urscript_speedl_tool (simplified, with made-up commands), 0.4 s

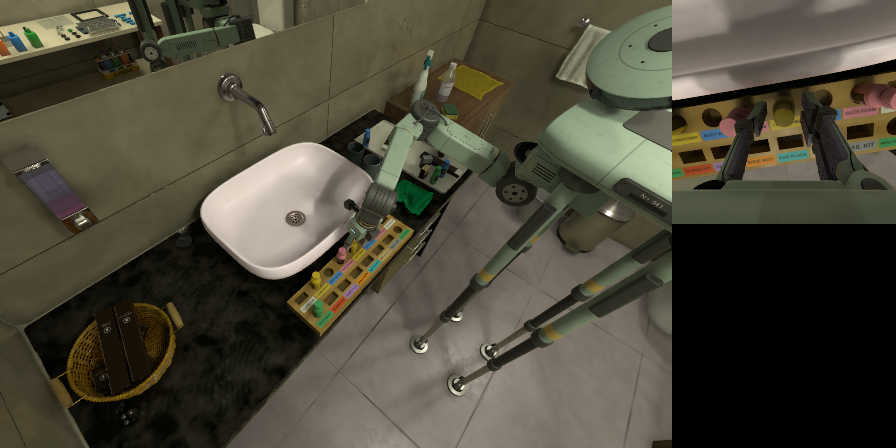R 113 789 555, -13 98 16, 78 0 63, 44. Base. Camera 864, 6 78 62, 100 -7 0

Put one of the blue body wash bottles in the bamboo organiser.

speedl(in_tool([0.075, 0.043, -0.162, 0.00, 0.00, 0.00]), a=5)
rq_move(162)
set_base([0.000, 0.000, 0.000])
